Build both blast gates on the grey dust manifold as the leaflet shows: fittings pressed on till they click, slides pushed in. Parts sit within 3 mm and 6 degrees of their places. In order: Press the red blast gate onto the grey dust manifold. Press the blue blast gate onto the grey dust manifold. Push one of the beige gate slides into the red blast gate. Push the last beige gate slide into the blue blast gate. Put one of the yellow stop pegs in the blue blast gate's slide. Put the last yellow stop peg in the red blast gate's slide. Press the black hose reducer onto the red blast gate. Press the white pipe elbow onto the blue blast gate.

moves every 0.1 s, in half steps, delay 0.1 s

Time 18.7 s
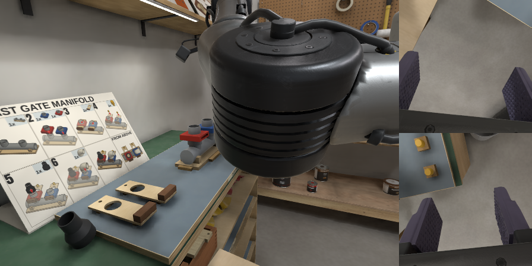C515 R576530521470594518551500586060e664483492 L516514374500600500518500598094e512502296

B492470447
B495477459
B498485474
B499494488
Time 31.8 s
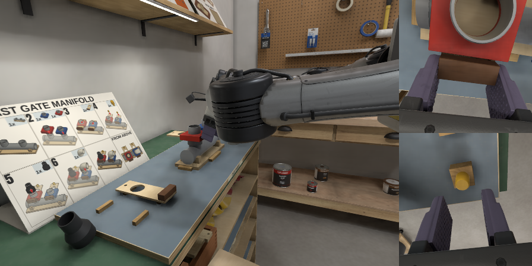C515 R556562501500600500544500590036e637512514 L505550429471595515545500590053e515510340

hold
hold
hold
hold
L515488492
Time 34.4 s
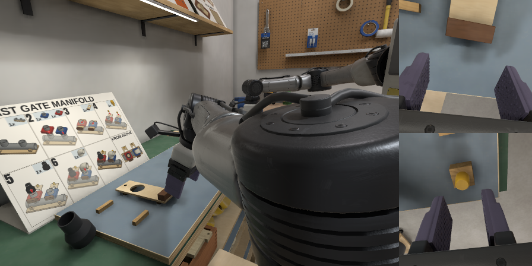C515 R556562501500600500544500590036e637512514 L484560368469594515543500590074e515514281

L481518510499502499500
L474528514
L471536514
L477536511
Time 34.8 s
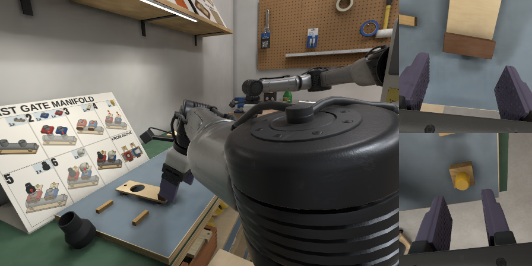C515 R556562501500600500544500590036e637512514 L480565370469594515544500590074e515516283

L482530508499500501460
L490520505499500501460
L495512503500500500460
L499506501500500500460
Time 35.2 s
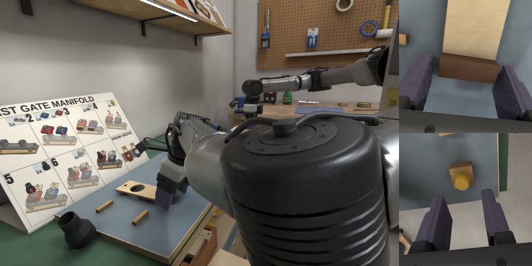C515 R556562501500600500544500590036e637512514 L477570371469594514544501590064e515519287

L500502500500500500460
L500500500500500500490
L500500500500500500490
L500500500500500500490
L500496500
L503478500
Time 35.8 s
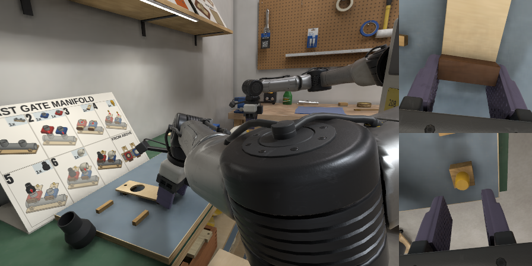C515 R556562501500600500544500590036e637512514 L477571371469594514544501590053e515519287

L507458501
L526450507
L549454514e496476499
L578462521
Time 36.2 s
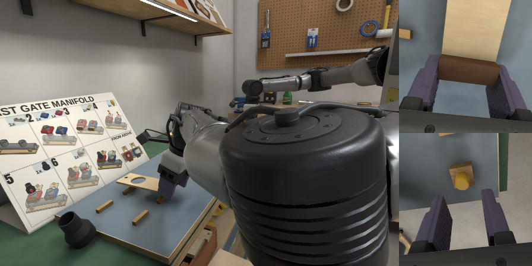C515 R556562501500600500544500590036e637512514 L479564372469594514544501590053e514517286

L598470526
L608474529
L609472531
L608474532e490494542
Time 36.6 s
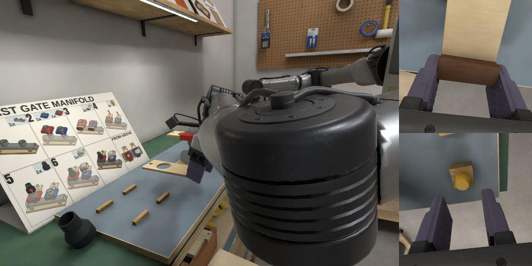C515 R556562501500600500544500590036e637512514 L498557377469594514544501590053e513514288

L607476536
L606480541
L605484548
L602488557
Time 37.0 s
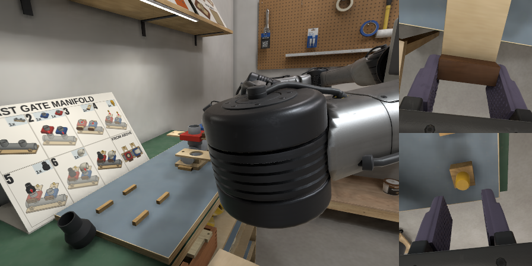C515 R556562501500600500544500590036e637512514 L520552384469594514544501590053e511514299

L599492564e501500610
L592496571e504476619
L582498579e511474620
L570500590e522482622
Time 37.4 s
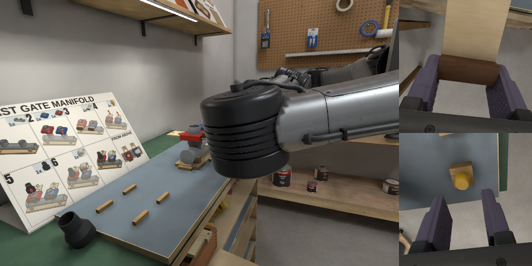C515 R556562501500600500544500590036e637512514 L540550397469594514544501590053e511513321

L559500599e529466620
L544500607e535466611
L529498609
R500500500 L514498601
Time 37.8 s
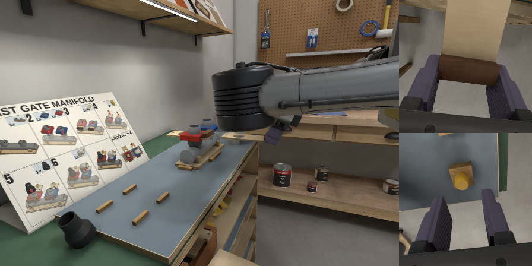C515 R556562501500600500544500590036e637512514 L552550417469594514544501590053e516507346

L499498588
L480500565
L466500542
L473500519
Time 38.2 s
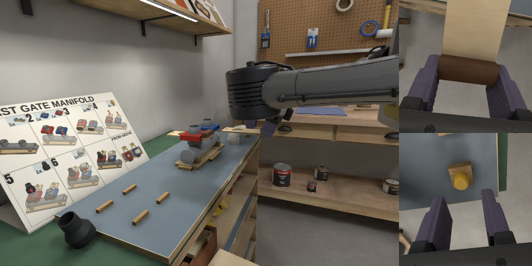C515 R556562501500600500544500590036e637512514 L553550435469594514544501590053e523507360

L488498505
L497500500501498501500
hold
hold
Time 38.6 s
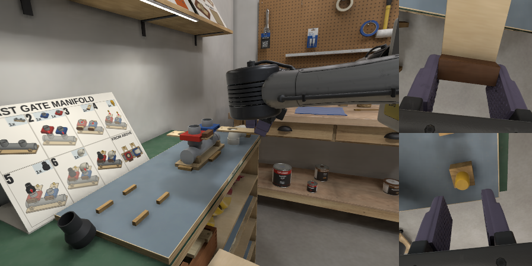C515 R556562501500600500544500590036e637512514 L550550438469594514544501590053e524507360

L495500503
L492500506
L493500505
hold
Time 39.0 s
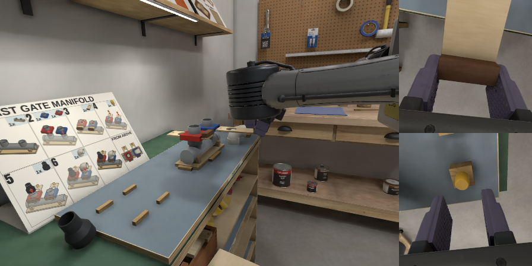C515 R556562501500600500544500590036e637512514 L549550438469594514543501590053e524507360

hold
hold
L499500501
L497502503
L497502503
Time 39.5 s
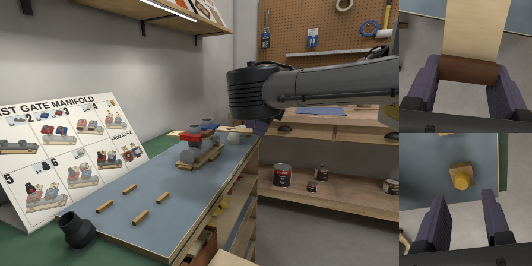C515 R556562501500600500544500590036e637512514 L548550438469594514543501590053e524507360

hold
hold
L500498500
hold
L492498503
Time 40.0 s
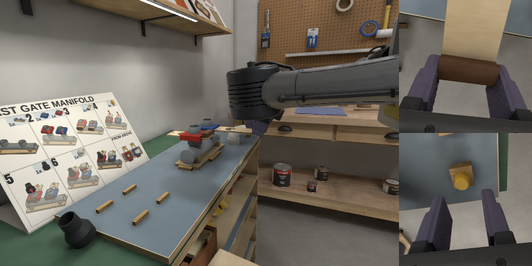C515 R556562501500600500544500590036e637512514 L548550439469594514543501590053e524507360

L483500507
L486500506
hold
hold
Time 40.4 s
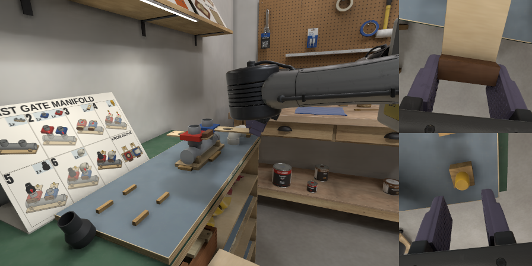C515 R556562501500600500544500590036e637512514 L546550440469594514543501590053e524507360

hold
R490510505 L482498508
R482522508 L460498518e500490503
R479532508 L436498529e500488503
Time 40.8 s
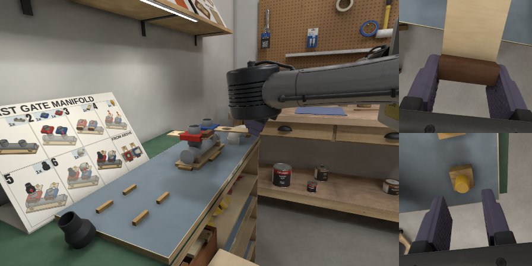C515 R555563502500600500544500590036e636512514 L544550441469594514543501590053e524507360

R483532507500498500464 L426500535500502500500e503494505
R492524506 L420500539e506496511
R497514503 L423500538e509492516
L430498534e511496521
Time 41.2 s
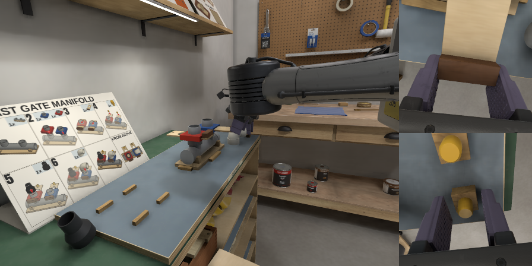C515 R552569503500600500543500590034e633515513 L528550448469594514544501590053e524505361

L442498529e512500519
L457500521e509498514
R500500500 L471500514500500500517
L483500507
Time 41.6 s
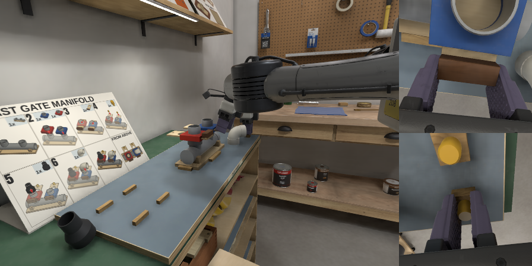C515 R552569503500600500543500590014e633515513 L517550453470594514544501590053e526504365

hold
L499500501
hold
hold
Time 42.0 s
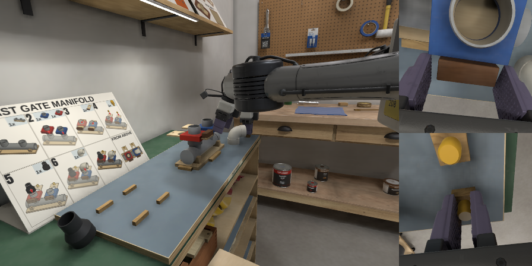C515 R552569503500600500543500590014e633515513 L516550454470594514544501590070e527504366

R500496500
R500480500
R499458499 L500500500
R490438496
R477430490 L500496500
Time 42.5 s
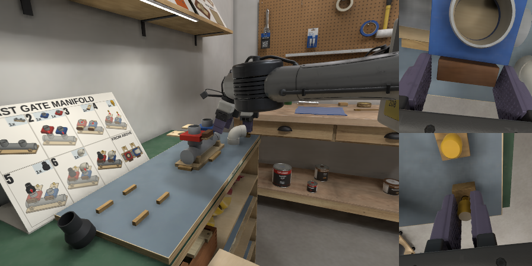C515 R552565503500600500543500590014e633514514 L516550454470594514544501590070e527504366

R452434479e450486496 L505480497
R433444467 L512460492
R417446461 L512446484
R413448457 L503446473503500500500
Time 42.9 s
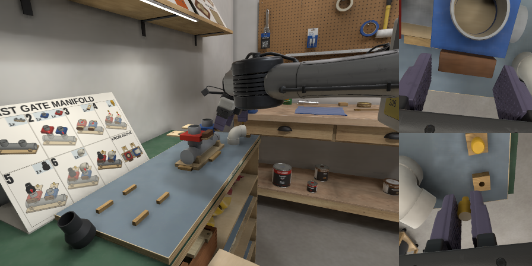C515 R544552499500600500543500590014e624511513 L517546453470594514544501590070e527502365

R408452456 L483462456504498498500
R407458454 L463482440505498497484
R401466452 L446496422504498496500
R399474450501500501500 L438500413507498495500
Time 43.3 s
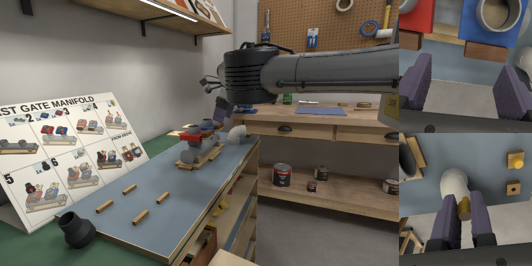C515 R525542490500600499543500590014e604510507 L515538445470594516543498590070e521499356

R399484450 L434502409507498495500e460508397
R399492450 L434502409507498495500e466504397
R398498452e407482427 L434500409507498495500e473506398
R401502455 L434502409508498494500e480512396
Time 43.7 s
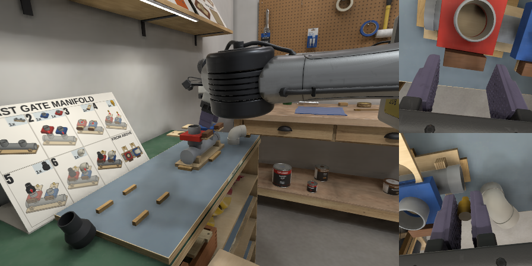C515 R504537480500600500543500590014e583508494 L501538426473594521542492590054e512500336

R413502460 L434496409508496494500
R430516467 L434504409507496495500
R456532480 L435502410507498495500
R480540490 L435504410508498497500
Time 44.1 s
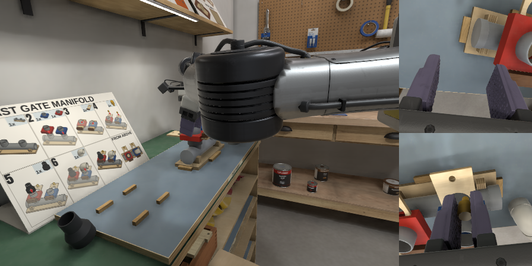C515 R486539471500600500543500590014e567504478 L487538407476594525540486591054e509503315

R493530499 L435508410508496497500
L435510410508498497500e508510422
L435516410507498495500e510506429
L434518412507498495500
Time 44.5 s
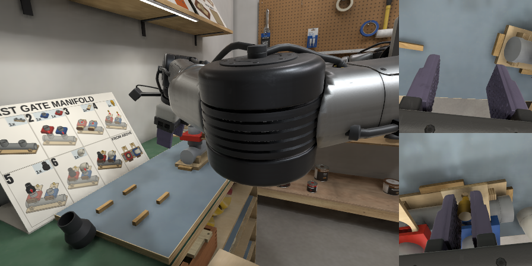C515 R483544470500600500543500590014e564506475 L474539389478593530538479590054e510506298

L436524413507496495500
L437526411508496497500
L437530411508498497500
L435528410508498497500
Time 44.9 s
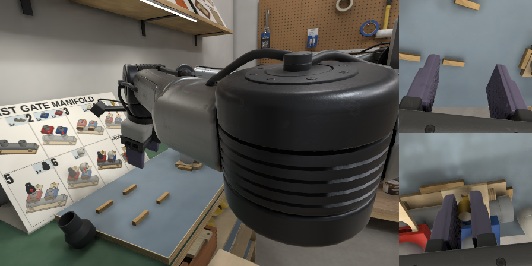C515 R483544470500600500543500590014e564506475 L461544370480592535535473590054e513509285

L436530413508498497500
L436528413508496497500e509506475
L437528414507496495500
R500500500 L440526417507498495500
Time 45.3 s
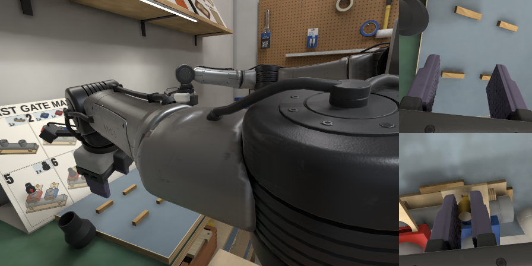C515 R483544470500600500543500590014e564507475 L448550352482590540533467588054e516512278

L452522433507498498500
L465518452504498498500
L482508476
L494502492
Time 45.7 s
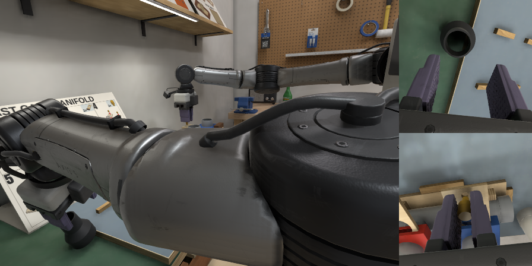C515 R483544470500600500543500590014e564507475 L437555337484588544531462587054e516514278

hold
hold
R499504499
R499508499
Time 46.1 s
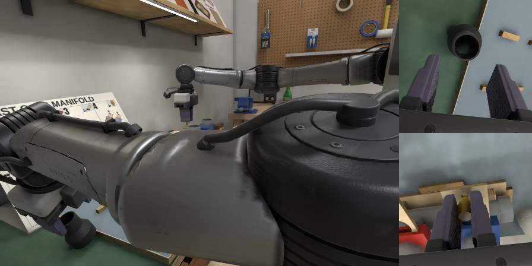C515 R483544470500600500543500590014e564507475 L437555336484588544531462587054e516514278

R500512497
R501514499
R500516500
R500520500
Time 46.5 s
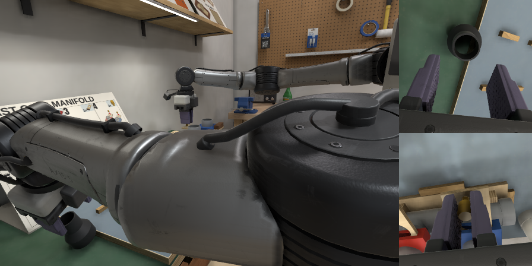C515 R483546470500600500543500590014e565508475 L437555336484588544531462587054e516514278

L500500500
hold
hold
R500500500500500500518
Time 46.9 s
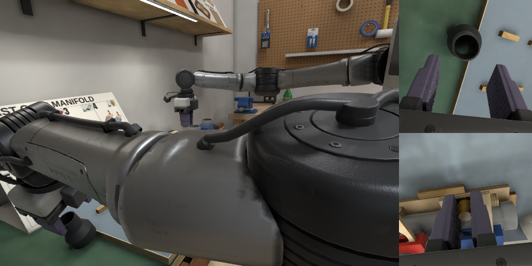C515 R483548470500600500543500590014e565509475 L437555336484588544531462587054e516514278

R500502500
hold
hold
hold
hold
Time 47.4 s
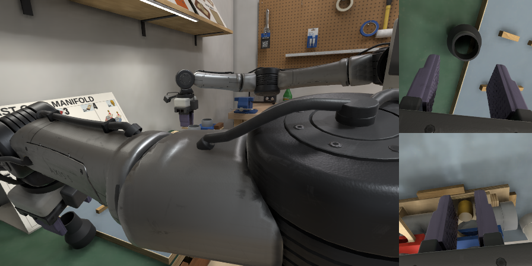C515 R483549470500600500543500590027e565509475 L437555336484588544531462587054e516514278

hold
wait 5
R501488501
R501470501
R510458507500500500504
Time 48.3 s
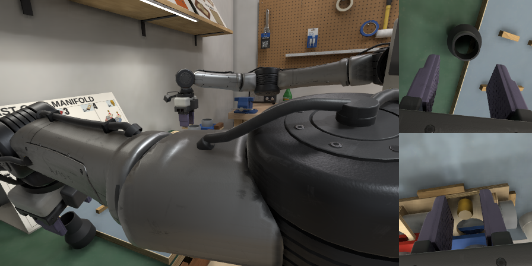C515 R483547470500600500543500590032e565509475 L437555336484588544531462587054e516514278

R525458517501500501500
R547468531
R566484543502500504500e565500574
R581498551502500504500
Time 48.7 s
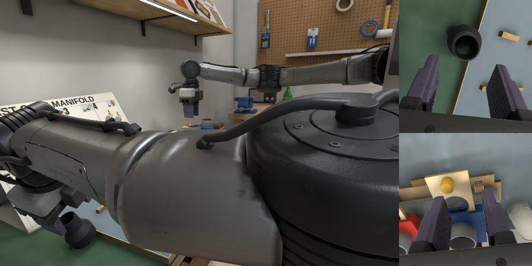C515 R490539474499600501543500590036e569506481 L437555336484588544531462587054e516514278

R590504556502500504500
R591510557502500504500
R590516559502500504500
R588526557502500504500
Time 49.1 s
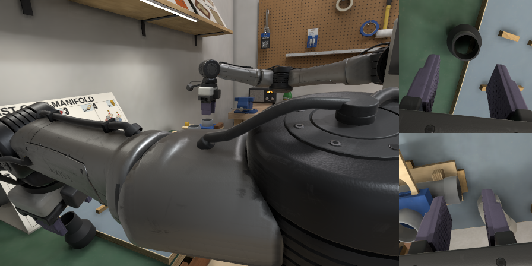C515 R508540485495600503543500590036e587509497 L437555336484588544531462587054e516514278

R587536556502500504500
R584544553502500504500
R581552551502502504500
R576558550502502504500
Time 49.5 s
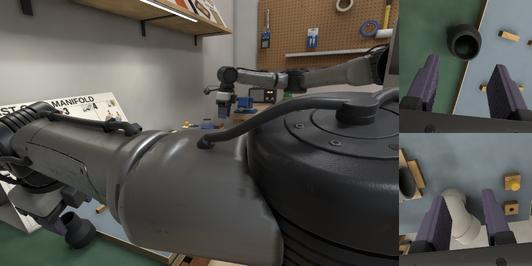C515 R526548497491600504543500590036e607512508 L437555336484588544531462587054e516514278

R573560547502500504500
R563552540502500504500
R550540531
R531524520501500501500
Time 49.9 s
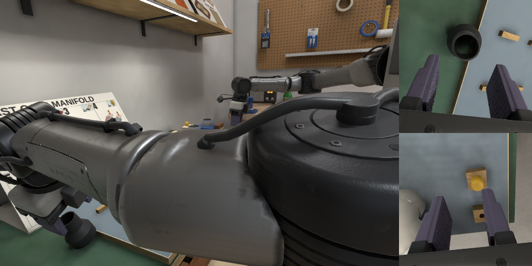C515 R540559506488599506544500590036e625514512 L437555336484588544531462587054e516514278

R512510508
hold
hold
R500500500
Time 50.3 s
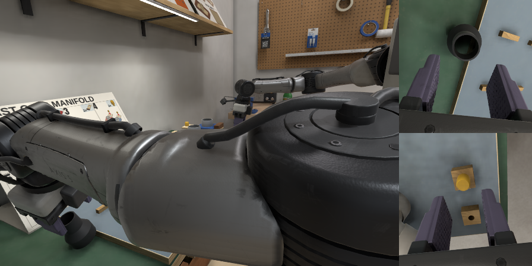C515 R543562507488599506544500590036e630514513 L437555336484588544531462587054e516514278

R495506503
R484516509e486500498
R477524511499500501500
R477528511
R483526507500500500464
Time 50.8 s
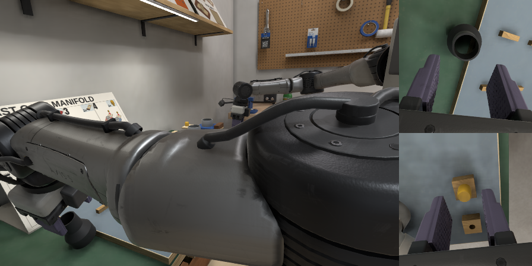C515 R540564509487599506544500590036e627515513 L437555336484588544531462587054e516514278

R492518503
R496510502
hold
hold
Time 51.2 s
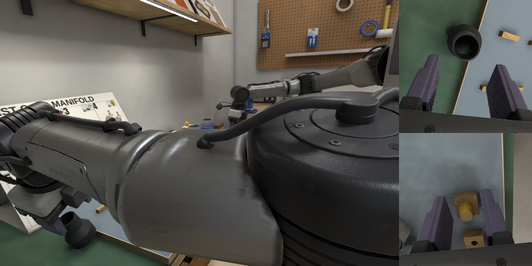C515 R538568510487599506544500590029e625517512 L437555336484588544531462587054e516514278

hold
hold
hold
R500488500
R500470500
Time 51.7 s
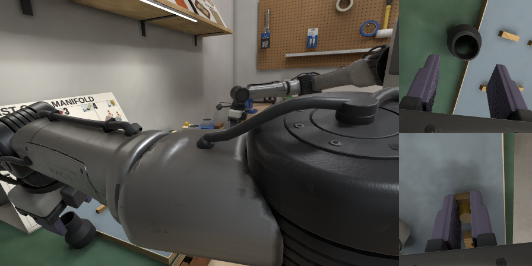C515 R537569510488599506544500590014e625517512 L437555336484588544531462587054e516514278

R497450497
R488438492
R472440480
R451452465
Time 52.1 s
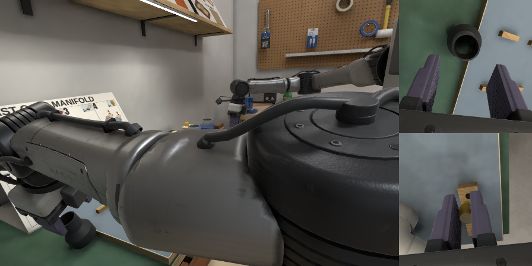C515 R537560509487599506544500590014e624514512 L437555336484588544531462587054e516514278

R434462451
R422464444
R419464441
R417464440e409488464
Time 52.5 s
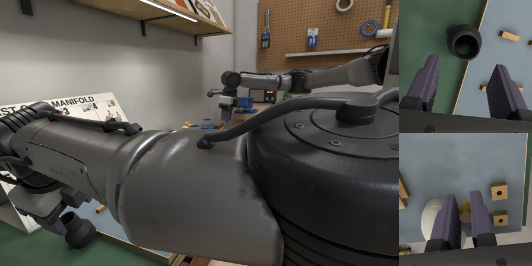C515 R524551500488599506544500590014e610514509 L437555336484588544531462587054e516514278

R417464440e410482460
R417462440
R417464440
R419464438
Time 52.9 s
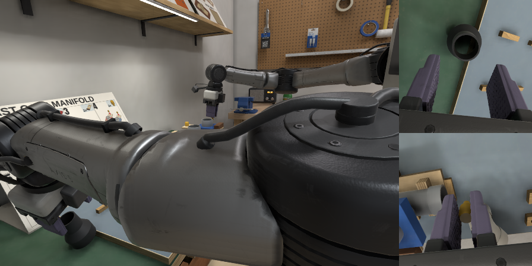C515 R507543488488599506544500590014e592511500 L437555336484588544531462587054e516514278

R418468435
R421470432
R424478426
R427486419
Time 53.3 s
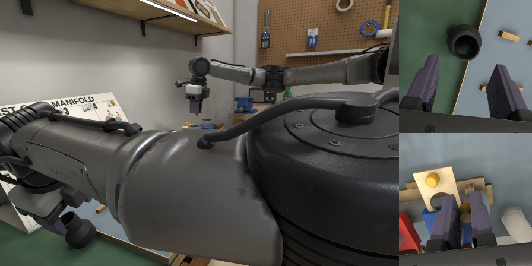C515 R490536475488599506544500590014e574507487 L437555336484588544531462587054e516514278

R434496414e440478423
R443504411e445486421
R452512419501502501500e452492425
R460524427
